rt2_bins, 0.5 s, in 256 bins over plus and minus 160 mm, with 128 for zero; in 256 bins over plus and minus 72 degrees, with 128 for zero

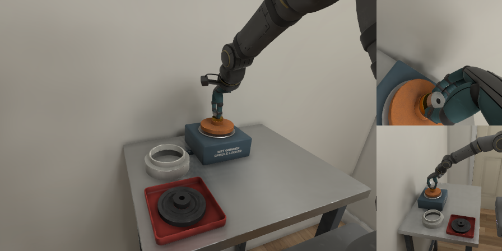R 591 -47 132, -1 2 -100, 96 -28 -2, 22, tips 12 23 104, 19 57 105, 3 58 105. Base. Camera 25 270 374, 85 -33 -41, -35 -94 2

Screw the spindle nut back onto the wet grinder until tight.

0 129 127 129 128 128 23 231 128 127 128 127 127 128 128 127 127 128 128 128
